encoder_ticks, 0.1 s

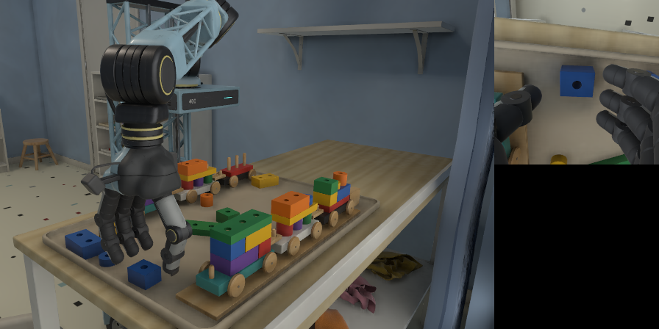R joints 34 75 -44 47 45 71 114, 655 -692 61, -1 0 -100, -100 1 1, 66, tips 0 -52 176, 30 37 178, 0 37 178, -30 37 179. Torso joints 485. Base. Camera 1096 -1063 357, -54 80 -26, 82 57 2
2431,2903,1546,2584,2559,2853,3347,66,0,-52,176,30,37,178,0,37,178,-30,37,179,485,0,0,2048

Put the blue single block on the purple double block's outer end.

2434,2911,1550,2580,2559,2847,3342,56,0,-40,176,30,38,178,0,38,178,-30,37,178,485,0,0,2048
